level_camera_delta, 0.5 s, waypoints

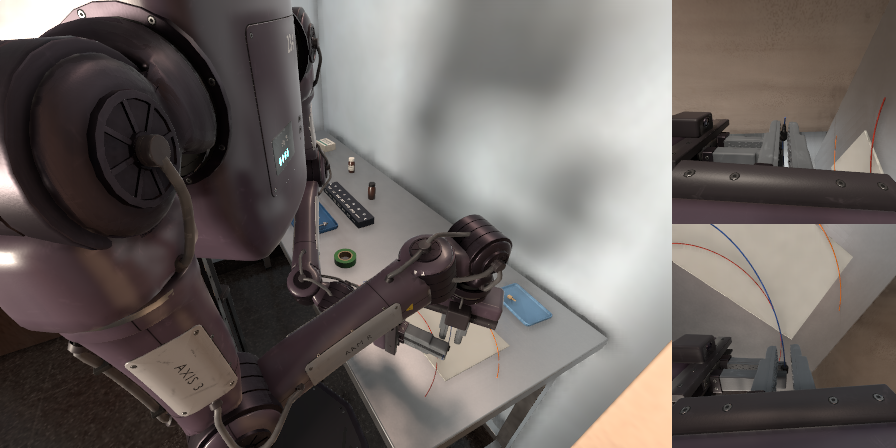R 187 490 351, 2 100 5, 91 0 -42, 14. L 164 504 330, 85 0 -53, 6 99 10, 8. Base. Camera 1407, -2 58 82, 100 3 0

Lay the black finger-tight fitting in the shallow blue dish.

R523485492500500500515 L500500500500500500492 B500500500
